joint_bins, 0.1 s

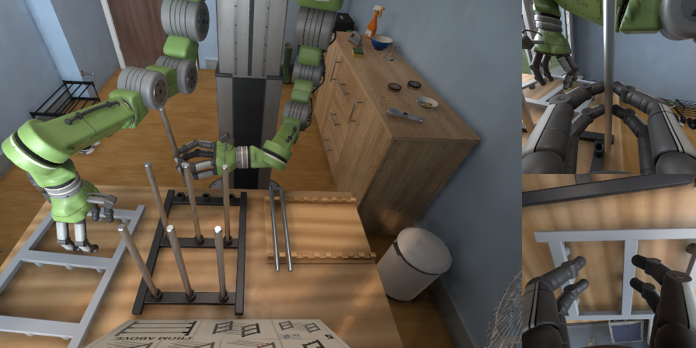R joints 15 39 52 14 48 -132 38, 640 -351 96, 0 0 -100, 100 -9 0, 61, tips 18 -39 147, 18 39 147, -18 39 147, -18 -39 147. L joints -19 -17 54 70 104 -83 48, 461 -177 167, 6 -100 -5, -99 -6 9, 6, tips 19 10 146, 18 -12 146, -18 -12 146, -18 11 146. Torso joints 654. Base. Camera 1008 -4 666, -71 6 -70, 2 100 6

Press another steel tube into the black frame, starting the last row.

128 127 129 128 128 128 128 125 128 128 128 128 128 128 128 128 128 128 128 128 127 132 123 124 133 128 118 0 128 128 128 128 128 128 128 128 128 128 128 128 128 128 128 128
